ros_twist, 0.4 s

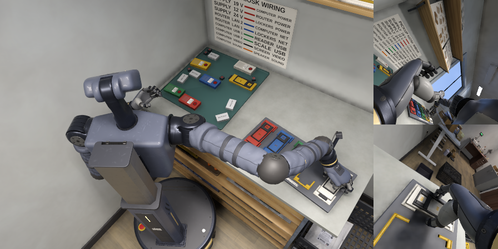R 1 -789 32, 0 1 -100, -66 -75 -1, 68, tips 15 5 125, 24 87 125, 6 88 125, -10 41 59, -22 40 54. L 268 -24 281, -52 -77 38, -85 41 -34, 52, tips 15 -14 124, 21 -80 125, 4 -80 125, -12 -81 122, -27 -83 109. Base. Camera -494 -379 1154, 57 17 -80, 9 -99 -15

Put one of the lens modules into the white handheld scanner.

right_twist: {linear: {x: 0.000, y: 0.000, z: 0.029}, angular: {x: 0.00, y: 0.00, z: 0.00}}
right_gripper: {position: 0.065}
right_thumb: {thumb_x: 0.000, thumb_y: 0.002, thumb_z: 0.000}
right_index: {index_x: 0.000, index_y: 0.000, index_z: 0.000}
right_middle: {middle_x: 0.000, middle_y: 0.000, middle_z: 0.000}
right_ring: {ring_x: 0.000, ring_y: -0.002, ring_z: 0.003}
right_little: {little_x: 0.001, little_y: -0.004, little_z: 0.011}
left_twist: {linear: {x: 0.000, y: 0.000, z: 0.000}, angular: {x: 0.00, y: 0.00, z: 0.00}}
left_gripper: {position: 0.052}
left_thumb: {thumb_x: 0.000, thumb_y: 0.000, thumb_z: 0.000}
left_index: {index_x: 0.000, index_y: 0.000, index_z: 0.000}
left_middle: {middle_x: 0.000, middle_y: 0.000, middle_z: 0.000}
left_ring: {ring_x: 0.000, ring_y: 0.000, ring_z: 0.000}
left_little: {little_x: 0.000, little_y: 0.000, little_z: 0.000}
cmd_vel: {linear: {x: 0.000, y: 0.000}, angular: {z: 0.000}}
